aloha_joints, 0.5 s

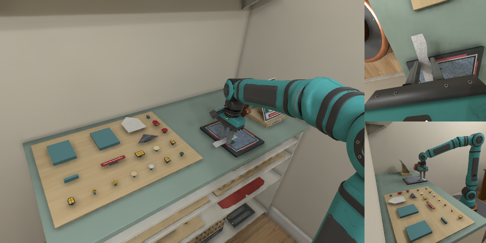R joints 46 -1 113 0 68 66, 453 -407 844, 0 0 -100, 92 -38 0, 27. Camera 247 365 1417, 40 -73 -55, -85 -52 8
[0.807, -0.012, 1.971, 0.008, 1.180, 1.153, 0.24]

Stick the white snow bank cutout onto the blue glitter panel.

[0.977, 0.038, 1.950, -0.001, 1.150, 0.995, 0.22]
